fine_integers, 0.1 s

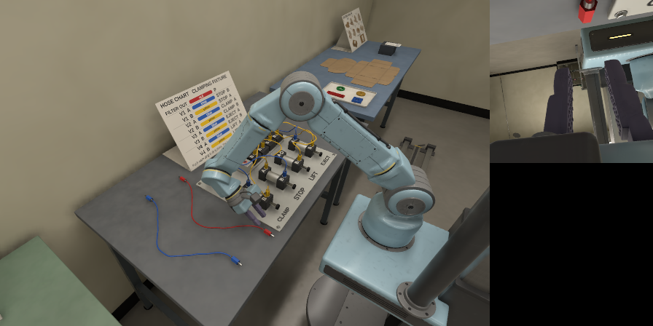R 391 242 74, -70 -7 -71, 10 -99 0, 26. Base. Camera 111 682 747, 46 -61 -64, -81 -59 -1
39134,24231,7400,28586,1419,-11874,2649,0,0,0

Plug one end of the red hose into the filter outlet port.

38907,24065,6883,28415,1529,-12127,2949,-1,-23,-1
